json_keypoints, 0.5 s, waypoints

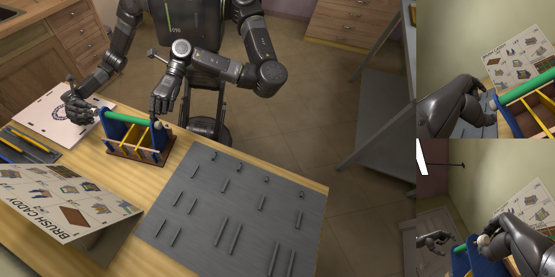R 459 -276 177, 8 100 1, 86 -7 50, 21, tips 15 27 124, 21 63 126, 4 64 125, -12 58 122, -28 59 109. L 463 -5 216, 41 -17 -90, -90 7 -43, 38, tips 15 -10 125, 15 -83 126, 6 -44 74, -10 -40 66, -21 -39 60. Base. Camera 868 255 720, -56 -12 -82, -19 98 -1
{"right": {"points": [449.4, -395.9, 176.6, 441.2, -274.8, 166.8, 476.7, -277.8, 187.6], "thumb": [15.0, 27.0, 124.4], "index": [20.8, 62.7, 125.6], "middle": [4.4, 63.8, 125.4], "ring": [-12.2, 58.0, 122.0], "little": [-27.5, 59.5, 109.2]}, "left": {"points": [413.4, 14.7, 323.8, 436.4, -3.4, 203.8, 489.1, -7.2, 228.7], "thumb": [15.1, -9.9, 124.9], "index": [15.2, -83.2, 125.6], "middle": [6.2, -43.5, 73.8], "ring": [-9.8, -39.8, 66.1], "little": [-21.1, -39.5, 59.6]}, "base": [0.0, 0.0, 0.000]}

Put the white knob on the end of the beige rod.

{"right": {"points": [449.5, -395.9, 176.8, 447.7, -275.4, 170.6, 470.5, -277.3, 184.0], "thumb": [16.5, 45.2, 119.5], "index": [20.9, 51.6, 122.2], "middle": [4.8, 57.0, 122.9], "little": [-27.5, 59.8, 109.3]}, "left": {"points": [427.4, 14.5, 293.5, 453.3, -4.6, 175.2, 498.8, -7.7, 196.3], "thumb": [15.1, -14.8, 124.9], "index": [15.2, -73.5, 125.7], "middle": [6.2, -43.5, 74.0], "ring": [-9.9, -39.7, 66.1], "little": [-20.8, -39.5, 59.7]}}
